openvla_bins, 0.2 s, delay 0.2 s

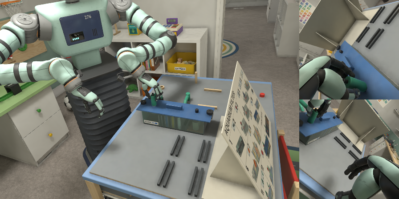R -208 51 809, 11 84 53, 88 17 -45, 37, tips 12 14 104, 20 64 105, 5 64 105. L 15 -8 926, 16 80 58, -89 -13 43, 22, tips 11 -22 104, 20 -56 105, 5 -56 105. Base. Camera 1364, -11 -84 -52

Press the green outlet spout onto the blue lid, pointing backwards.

128 128 128 128 128 128 117 128 128 128 128 128 128 128 128 128 136 118 130 131 163 151 97 128 128 128 128 128 128 128 128 128 128 128 128
